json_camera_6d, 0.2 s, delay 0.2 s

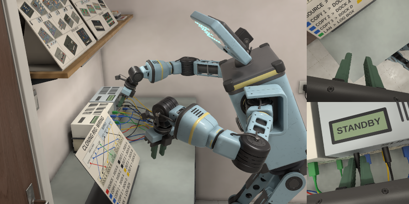R -190 13 2066, -45 80 40, 14 -38 92, 10. L 17 191 1337, -12 80 59, 82 -25 51, 26. Base. Camera 900, -5 -93 -37
{"right": {"position": [-0.190, 0.013, 2.066], "rotation": [-0.882, -0.468, -0.058, 0.139, -0.375, 0.916], "gripper": 0.010}, "left": {"position": [0.017, 0.191, 1.337], "rotation": [-0.558, -0.541, 0.629, 0.821, -0.252, 0.512], "gripper": 0.026}, "base": [0.000, 0.000, 0.000]}

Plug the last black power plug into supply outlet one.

{"right": {"position": [-0.187, 0.013, 2.066], "rotation": [-0.873, -0.483, -0.067, 0.138, -0.376, 0.916], "gripper": 0.001}, "left": {"position": [0.015, 0.192, 1.338], "rotation": [-0.558, -0.541, 0.629, 0.821, -0.253, 0.511], "gripper": 0.026}, "base": [0.000, 0.000, 0.000]}
